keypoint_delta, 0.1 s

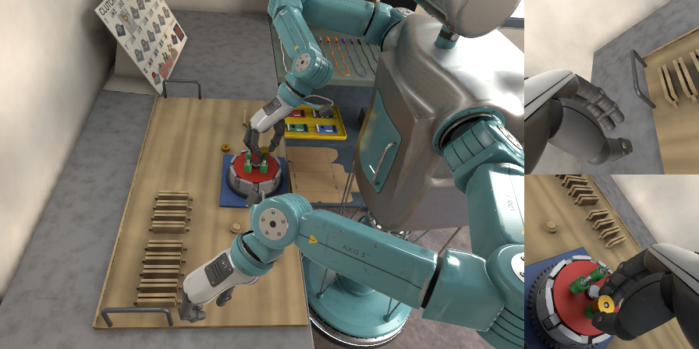R 53 590 658, 2 100 3, -93 3 -36, 17, tips 15 30 124, 24 63 125, 7 62 125. L -40 581 257, 0 100 0, 89 0 45, 21, tips 15 -29 125, 23 -64 126, 7 -65 126. Base. Camera 1552, 6 72 69, 100 -8 0

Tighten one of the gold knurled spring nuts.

R500500500487502486511500514t501507499i500497499m500498499 L500500500504500502496500498t500500500m500501500 B500500500
